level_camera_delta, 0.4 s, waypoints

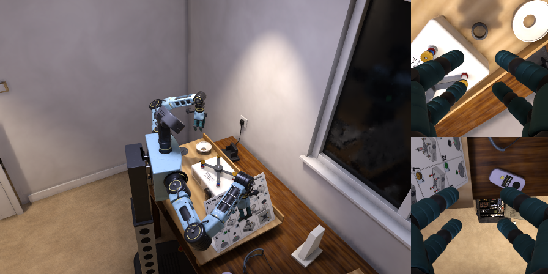R 192 1202 994, 0 100 0, 46 0 -89, 38, tips 19 -27 131, 19 28 131, -19 27 131, -19 -27 131. L -9 1207 1707, 0 100 0, 25 0 97, 29, tips 19 22 131, 19 -22 131, -19 -22 131, -19 22 131. Base. Camera 1607, 2 60 80, 100 -3 0

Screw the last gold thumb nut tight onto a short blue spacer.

R500500500500500500501i500500500m500500500r500500500 L595620534500454502511t500506500i500494500m500495500r500506500 B500500500
